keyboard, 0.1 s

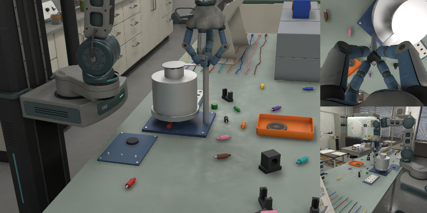R 119 352 1187, 0 100 0, 31 0 95, 28, tips 0 -23 156, 23 0 156, 0 24 156, -23 0 156. Base. Camera 567, -2 39 92, 100 4 0

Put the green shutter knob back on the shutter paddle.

> r11 w1 z5 thumb 0 -2 1 index 3 0 0 middle 0 2 1 ring -3 0 0
